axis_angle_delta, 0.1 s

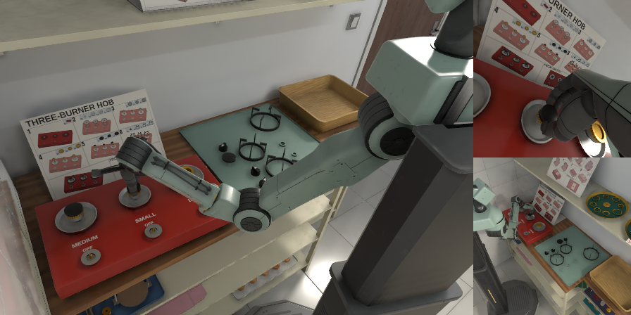R 387 554 132, 0 0 -100, 100 6 0, 36, tips 20 29 148, 31 84 150, 9 84 150, -13 52 67. Base. Camera -385 467 909, 72 -23 -65, -22 -97 9

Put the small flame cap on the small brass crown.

position: 0.0 0.0 -0.6; rotation: 0.95 -0.28 0.12 0.1; gripper: 2.1; thumb: 0.1 1.3 -0.3; index: -0.1 -0.6 -0.1; middle: 0.0 -0.6 -0.2; ring: 0.0 0.0 0.0
